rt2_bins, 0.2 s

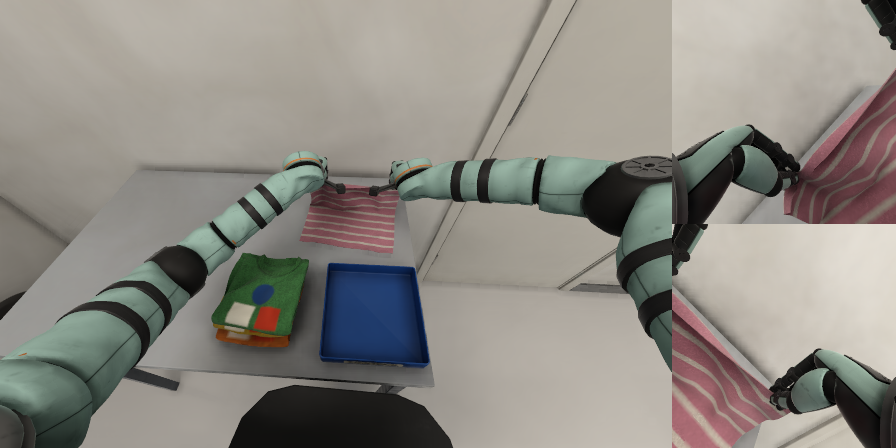R 665 -108 128, 29 0 -96, 96 -2 29, 0, tips 13 37 104, 20 42 106, 4 35 104. L 670 92 129, 29 0 -96, -96 2 -29, 0, tips 13 -33 104, 21 -40 105, 4 -40 105. Base. Camera 126 6 595, 64 6 -77, 8 -100 -1

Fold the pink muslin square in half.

0 115 130 123 128 135 123 255 128 128 128 128 128 128 128 128 128 118 131 123 128 136 123 255 128 128 128 128 128 128 128 128 128 128 128 128
